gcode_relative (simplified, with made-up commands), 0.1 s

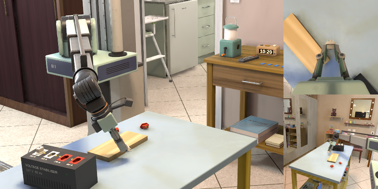R 486 683 59, -39 21 -90, 53 85 -3, 22. Base. Camera 1514 1700 686, -71 -63 -30, -66 75 -4

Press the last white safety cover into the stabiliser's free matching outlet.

G91 G1 X17.8 Y-4.7 Z13.7 A-3.7 B-3.1 C-3.3 S0.3
